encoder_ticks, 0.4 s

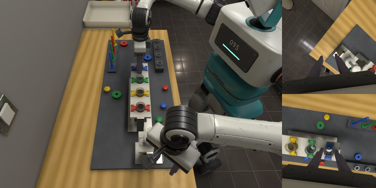R joints 105 46 -95 103 -79 92 -103, 453 -205 153, 0 1 -100, -34 -94 -1, 50. L joints 120 36 -119 73 -64 88 59, 548 268 195, 0 0 -100, 47 -88 0, 50. Torso joints 392. Base. Camera 691 401 777, -23 -57 -79, -93 36 2
3241,2566,962,3221,1153,3099,882,50,3412,2453,694,2883,1320,3045,2720,50,392,0,0,2048

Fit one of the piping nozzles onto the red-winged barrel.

3275,2565,949,3218,1178,3106,878,50,3413,2454,694,2884,1320,3045,2720,50,391,0,0,2048
